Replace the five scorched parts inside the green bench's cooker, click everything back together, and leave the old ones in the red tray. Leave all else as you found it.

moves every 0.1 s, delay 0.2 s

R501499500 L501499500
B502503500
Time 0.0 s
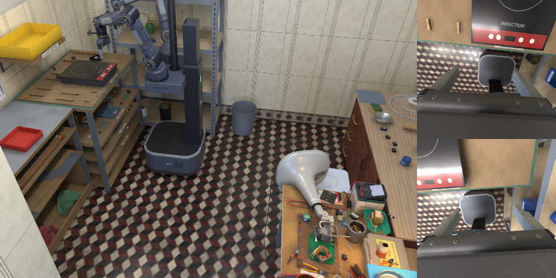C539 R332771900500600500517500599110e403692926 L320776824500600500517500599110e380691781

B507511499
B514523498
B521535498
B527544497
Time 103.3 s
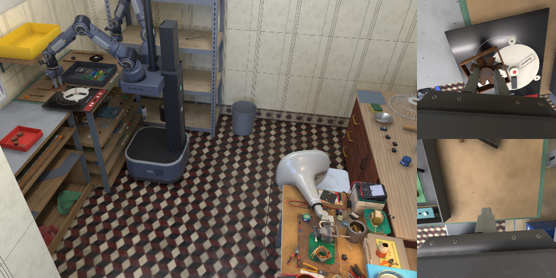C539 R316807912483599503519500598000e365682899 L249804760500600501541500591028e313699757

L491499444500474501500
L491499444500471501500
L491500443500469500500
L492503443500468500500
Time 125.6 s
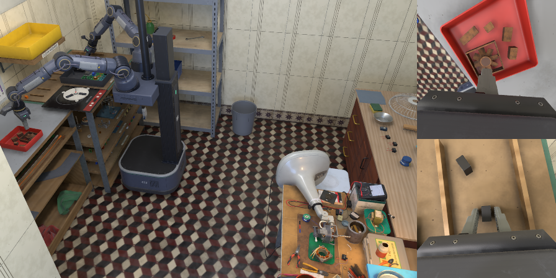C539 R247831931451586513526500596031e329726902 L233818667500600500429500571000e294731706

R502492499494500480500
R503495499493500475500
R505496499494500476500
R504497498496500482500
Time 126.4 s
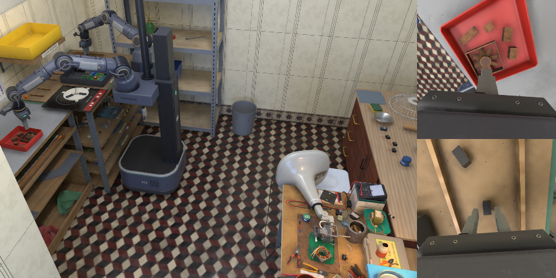C539 R249825931491600502526500596031e318736895 L233818667500600500429500571000e294731706

hold
R500506500
R500513501
R500517501
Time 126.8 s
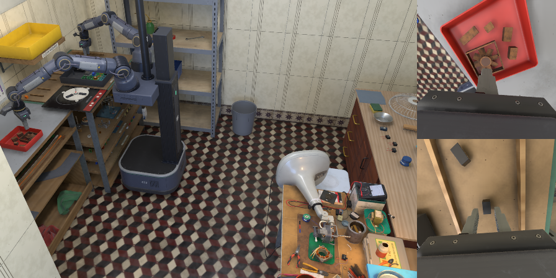C539 R249826931491600502526500596031e317737895 L233818667500600500429500571000e294731706

R500514501501500500500
R500508500
hold
hold
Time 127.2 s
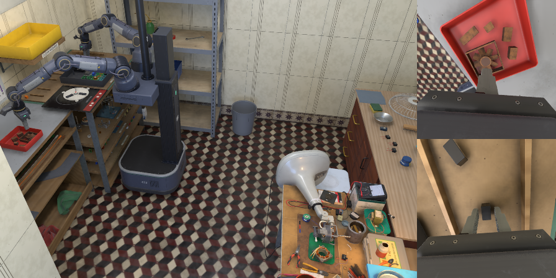C539 R248832931492600503526500596031e316741895 L233818667500600500429500571000e294731706

hold
R501499500500500500468
hold
hold
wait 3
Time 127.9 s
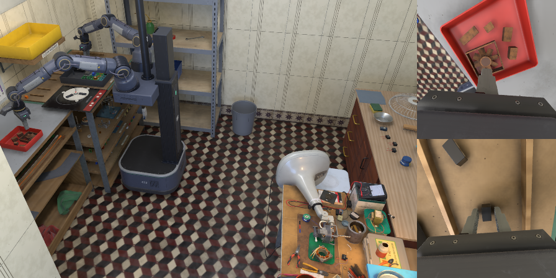C539 R248832931492600503526500596020e316741895 L233818667500600500429500571000e294731706

hold
hold
R503495497500502500500
R506486492500505499500
R511477481500512498500
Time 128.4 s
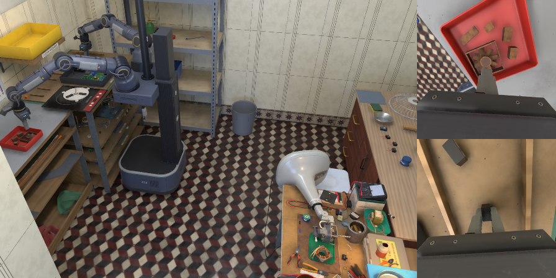C539 R249832931492600503527500596016e316741895 L233818667500600500429500571000e294731706

R518471468500521496500
R522471457500528495500
R523472452501531495500
R519476449502533498500
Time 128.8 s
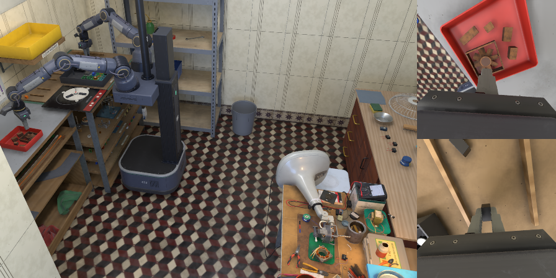C539 R254822919497600504551498586016e318724888 L233818667500600500429500571000e294731706

R512481447502533503500
R507488446502533506500
R505494445501533506500
R508499442499533503500
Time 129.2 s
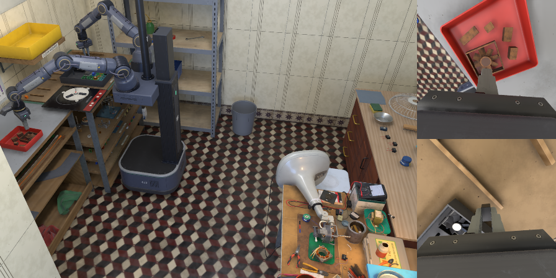C539 R259814898498600508584497555016e321709873 L233818666500600500429500571000e294731706

R514502442498532500500
R522503444498531498500
R529501448499528499500
R531503451500524500500
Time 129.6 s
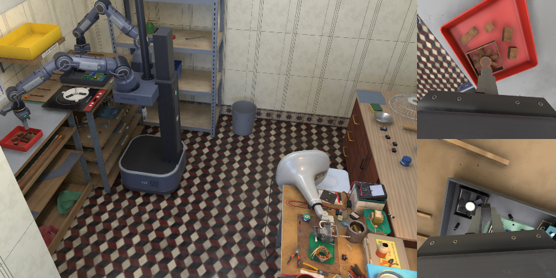C539 R264814875500600508599499512016e321703856 L233818666500600500429500571000e294731706

R529507450501519501500
R522513449501513500500
R514518449500507500500
R507520459
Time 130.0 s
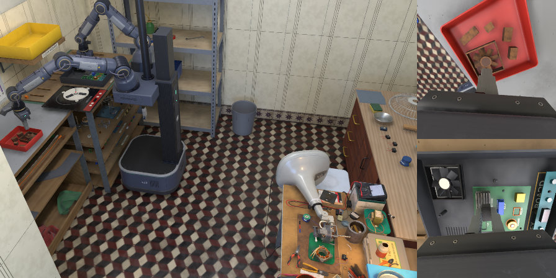C539 R275817854502600509599500485016e324699841 L233818666500600500429500571000e294731706

R505521475
R502515491
R501508498
hold
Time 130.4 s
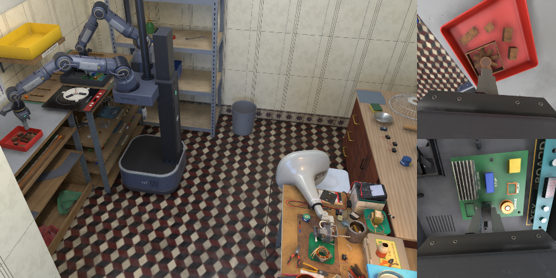C539 R277825842502600509598500482016e321703833 L233818666500600500429500571000e294731707

hold
hold
R501499501498500505500
R501499500497500509500
R501499499496500511500
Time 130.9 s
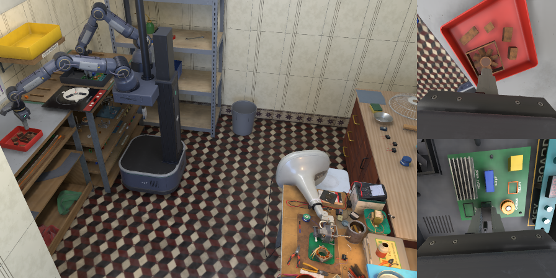C539 R276826842501600508598500483016e321703833 L233818666500600500429500571000e294731707

R500500499496500510500
R500502500497500507500
R501505501
R503504502
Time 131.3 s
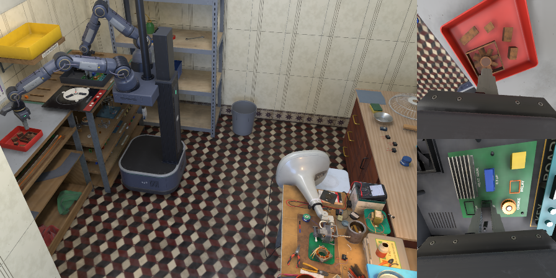C539 R276826841487599503598513482016e323700837 L233818666500600500429500571000e294731707

R505501503501500499500
R504501503502500494500
R502502502504501489500
R501503501505501488500
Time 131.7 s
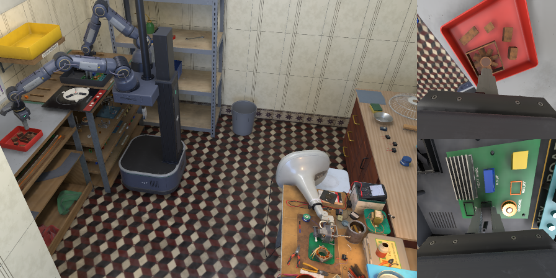C539 R277827842489599504598512482016e322701836 L233818666500600500429500571000e294731707

R500503500504500492500
R500502499501500496500
R501502500
R501502500
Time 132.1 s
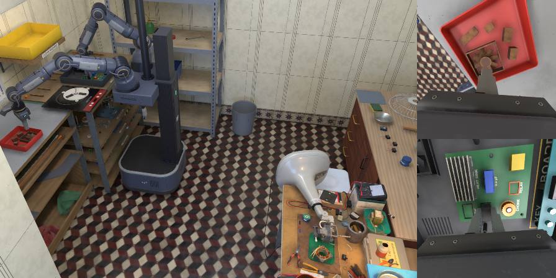C539 R277828842501600509598501482016e320704832 L233818666500600500429500571000e294731707

hold
R501503500
R501506500
R501510500
R501513501
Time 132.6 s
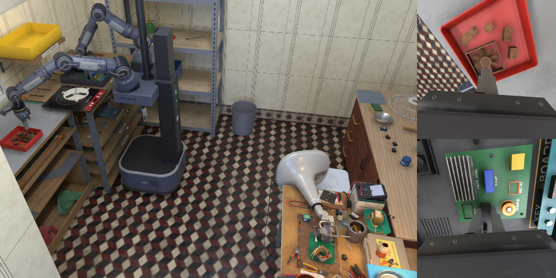C539 R277828842502600508598500482016e320705832 L233818666500600500429500571000e294731707

R501516501
hold
hold
hold
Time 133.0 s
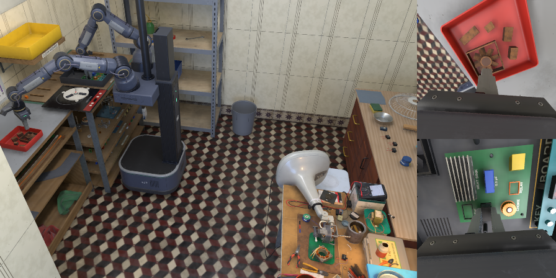C539 R277828842502600508598500482016e319705832 L233818666500600500429500571000e294731707

hold
R501510500
R501505500
R501500500
R501496500
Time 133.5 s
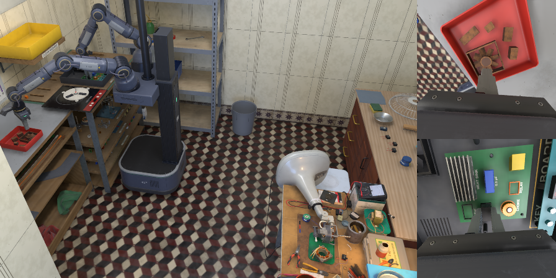C539 R277828842502600508598500482016e319705832 L233818667500600500429500571000e294731707

hold
R501496500
hold
R501498500
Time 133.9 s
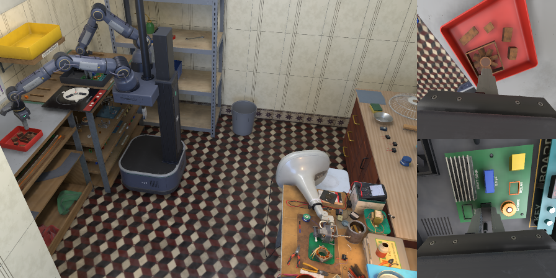C539 R277827842502600508598500482016e320704832 L233818666500600500429500571000e294731707

R501499500501500500510
R501501500501500500508
R501503500
hold
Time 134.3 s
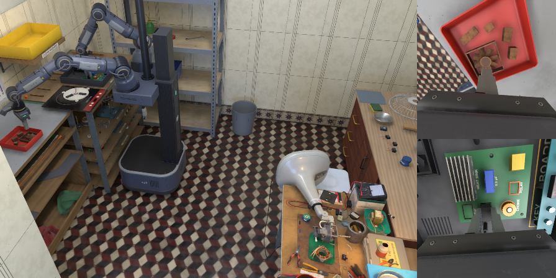C539 R277828842502600509598500482016e320704832 L233818666500600500429500571000e294730707

hold
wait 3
R501499501
R501493501
R501486501
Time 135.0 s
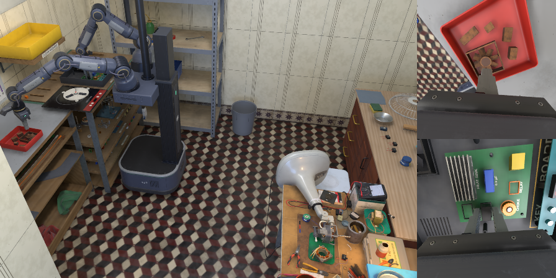C539 R277828841502600509598500482024e320705831 L233818666500600500429500571000e294731707

R501484501
R502487501
R501492501
hold
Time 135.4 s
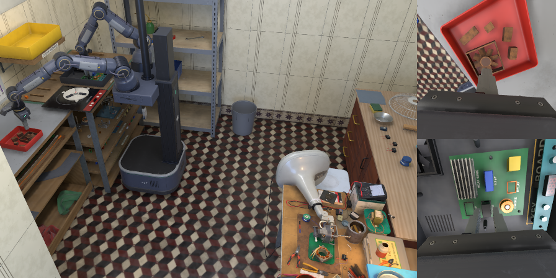C539 R277823842502600509598500482024e323701832 L233818666500600500429500571000e294731707

hold
hold
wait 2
L494500518501505503529
L486502536502511506500
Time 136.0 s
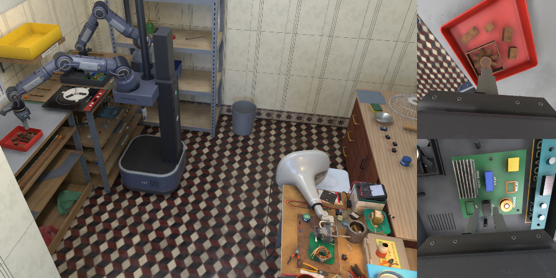C539 R277822842502600509598500482024e323701832 L233818666500600500429500571000e294731707

L480503552502515509500
L479503555502517510500
L478503558502518511500
L478503556501517511500
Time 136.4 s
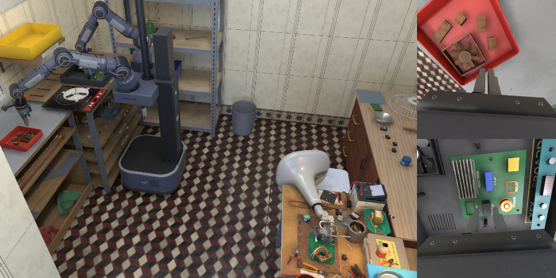C539 R277822842502600509598500482024e323701832 L226820684490599504444491582019e294724712

L477503558501517511500
L477503557500517511500
L478503556500516511500
L478503557499516511500
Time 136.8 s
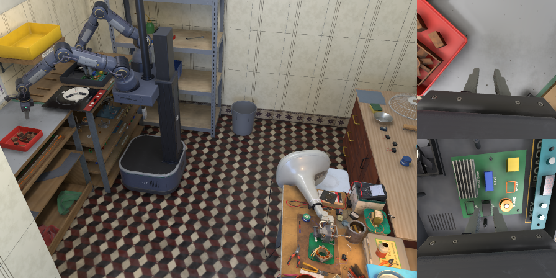C539 R277822842502600509598500482024e323701832 L215821710475596510471483594029e294721718

L478503557499516512500
L478503558498517512500
L479502555497516512500
L478502558497516513500
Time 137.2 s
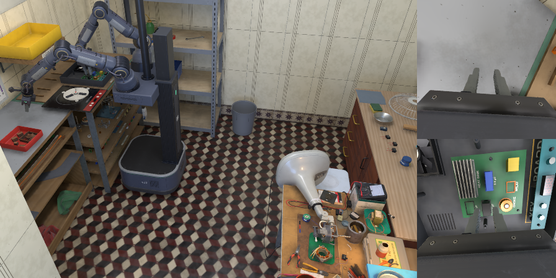C539 R277822842502600509598500482024e323701832 L207823730464592515492482598029e291721724

L478502556497515513500
L477502557496515513500
L477501557495515514500
L479501555495514513500
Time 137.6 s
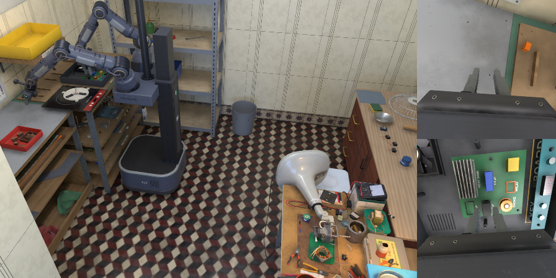C539 R277822842502600509598500482024e323701832 L198824753452586520517487598029e287725732

L481500550495512512500
L484499544496510511500
L491498527497506507500
L497498510
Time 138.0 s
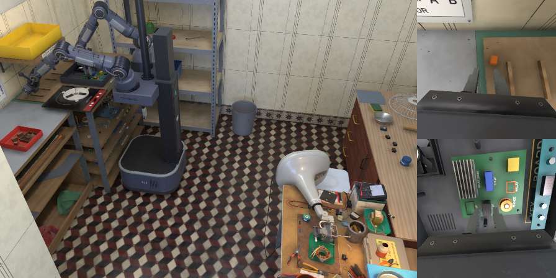C539 R277822842502600509598500482024e323701832 L189825774442578524536498593029e283731743

hold
hold
hold
hold
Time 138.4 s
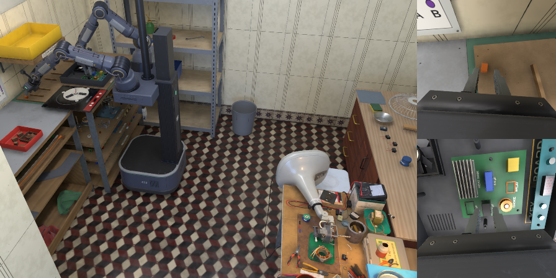C539 R277822842502600509598500482024e323701832 L188825777441577524538500593029e283731745

L501500499
hold
hold
L502499500
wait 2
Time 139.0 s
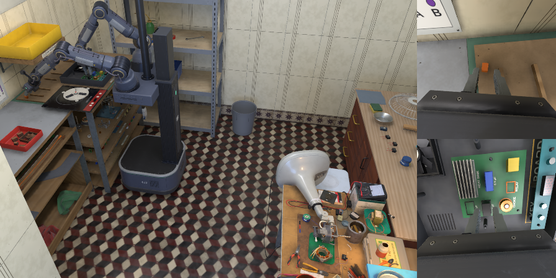C539 R277822842502600509598500482024e323701832 L188825776441577524537500593029e283732744

L494505502500502500500
L487512503501503500500
L486516503
L489513503
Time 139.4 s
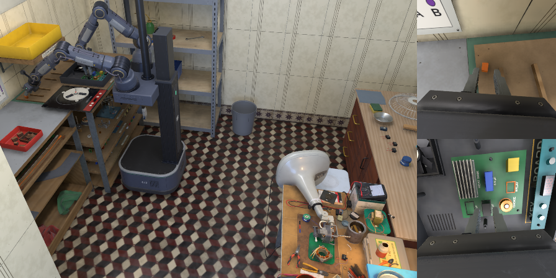C539 R277822842502600509598500482024e323701832 L187827777441577525539500592029e281737744

L494508504
hold
hold
hold
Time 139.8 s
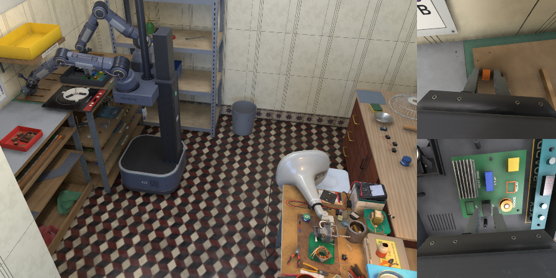C539 R277822842502600509598500482024e323701832 L182832778441577526540499592029e280743744

L501498500500500501471
hold
hold
hold
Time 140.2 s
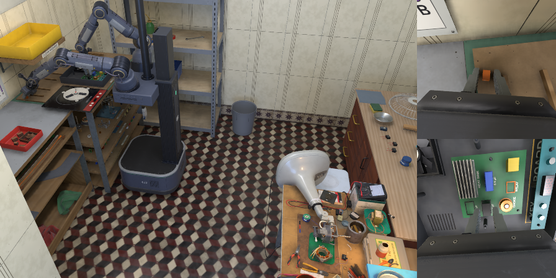C539 R277822842502600509598500482024e323701832 L182831778441576526540500592026e280743744

hold
hold
L503496497
L505491492
L510490479
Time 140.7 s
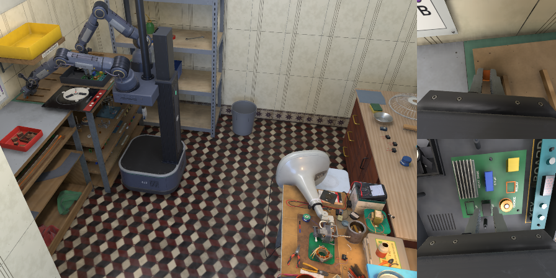C539 R277822842502600509598500482024e323701832 L183831778441576526540500592013e280742744

L516494464
L521499453
L522501450
L523501449
